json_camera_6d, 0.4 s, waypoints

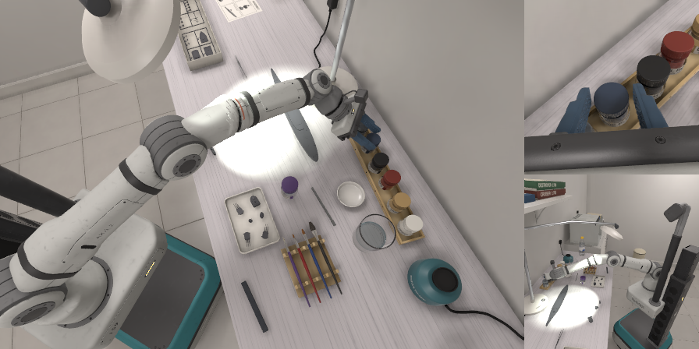R 303 -102 750, 79 50 35, -39 85 -34, 47. Camera 718, -6 -42 -91
{"arm": {"position": [0.303, -0.102, 0.750], "rotation": [0.468, -0.134, -0.874, -0.394, 0.853, -0.342], "gripper": 0.047}}

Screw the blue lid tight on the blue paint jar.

{"arm": {"position": [0.296, -0.115, 0.721], "rotation": [0.468, -0.134, -0.873, -0.394, 0.853, -0.342], "gripper": 0.087}}
